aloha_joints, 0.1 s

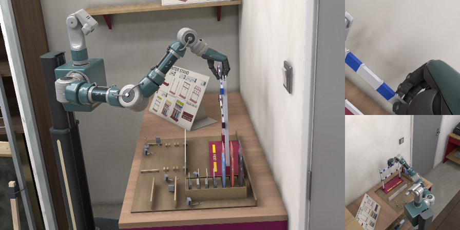R joints 86 12 -33 64 48 -91 7, 711 -41 393, 10 9 -99, 90 42 13, 0, tips 15 40 124, 21 57 125, 4 54 125, -12 51 121, -27 53 109. Torso joints 662. Base. Camera 1059 -1730 903, -30 88 -36, 95 29 -8
[1.501, 0.214, -0.576, 1.108, 0.841, -1.586, 0.119, 0.00, 0.015, 0.040, 0.124, 0.021, 0.057, 0.125, 0.004, 0.054, 0.125, -0.012, 0.051, 0.121, -0.027, 0.053, 0.109, 0.662, 0.000, 0.000, 0.000]

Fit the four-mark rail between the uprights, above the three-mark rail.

[1.500, 0.213, -0.577, 1.104, 0.841, -1.586, 0.118, 0.02, 0.015, 0.039, 0.124, 0.021, 0.058, 0.125, 0.004, 0.055, 0.125, -0.013, 0.052, 0.122, -0.027, 0.054, 0.109, 0.662, 0.000, 0.000, 0.000]
